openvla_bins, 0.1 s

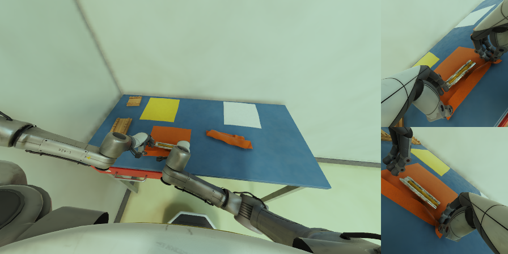R -48 157 711, 1 63 78, 11 -78 62, 2, tips 18 44 133, 25 60 134, 6 64 135, -11 59 132. L -232 121 697, 0 64 77, -35 72 -60, 33, tips 15 -26 134, 25 -75 135, 6 -75 136, -12 -76 131. Base. Head 6 50. Camera 795, 0 -64 -77

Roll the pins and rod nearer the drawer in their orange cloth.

128 127 127 128 128 128 0 128 128 128 128 128 128 128 128 128 128 128 128 128 128 128 128 128 128 82 128 128 128 128 128 128 128 128 128 128 128 128 128 128 128 128 128
